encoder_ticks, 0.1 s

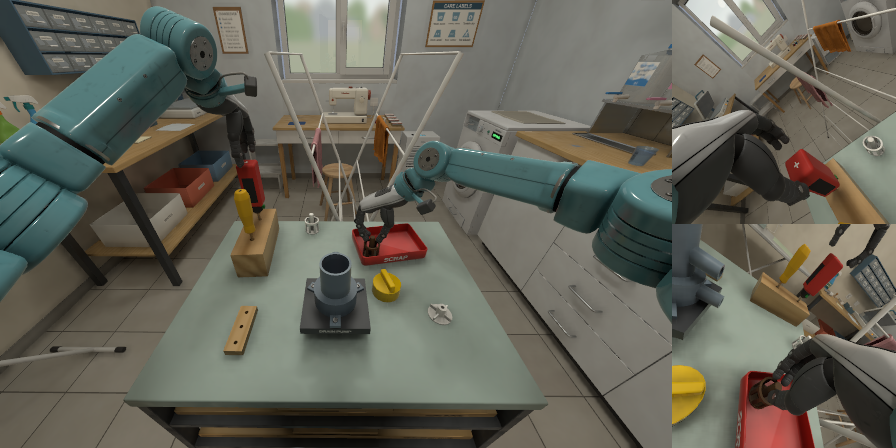R joints 111 22 -106 59 125 -53 -38, 657 -89 926, 0 0 -100, 42 91 0, 16, tips 15 30 124, 24 60 125, 6 62 125. L joints 110 19 -59 52 53 -86 30, 723 204 1107, 5 0 -100, -100 -6 -5, 64, tips 15 -7 125, 24 -86 126, 6 -86 125. Torso joints 213. Base. Head 0 35. Camera 197 0 1284, 82 0 -57, 0 -100 0
3309,2298,846,2720,3474,1449,1614,16,15,30,124,24,60,125,6,62,125,3295,2264,1374,2645,2650,1069,2386,64,15,-7,125,24,-86,126,6,-86,125,213,0,0,2048,2047,2447

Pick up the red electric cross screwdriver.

3309,2298,846,2720,3474,1449,1613,25,15,27,124,24,66,125,6,67,125,3295,2263,1374,2644,2650,1069,2386,64,15,-8,124,24,-86,126,6,-87,125,213,0,0,2048,2047,2447
